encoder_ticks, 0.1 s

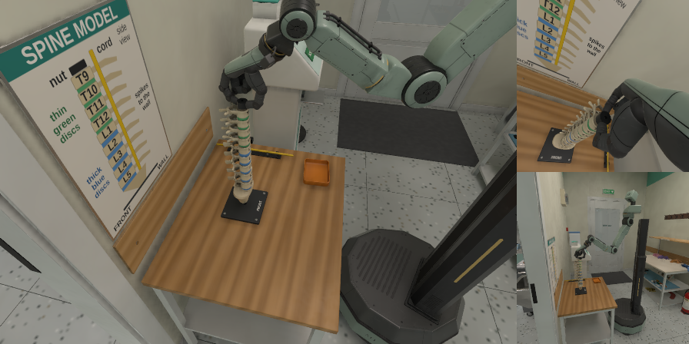R joints -42 27 96 -20 -91 30, 592 389 417, 1 2 -100, 100 10 1, 9, tips 22 36 129, 24 76 130, 8 53 77, -13 51 68. Torso joints 837. Base. Camera 164 888 825, 43 -56 -71, -80 -60 -1
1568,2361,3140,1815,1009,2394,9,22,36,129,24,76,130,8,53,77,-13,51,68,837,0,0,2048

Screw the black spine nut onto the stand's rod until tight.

1524,2403,3066,1686,933,2598,0,23,46,125,25,67,126,8,53,76,-13,51,67,837,0,0,2048
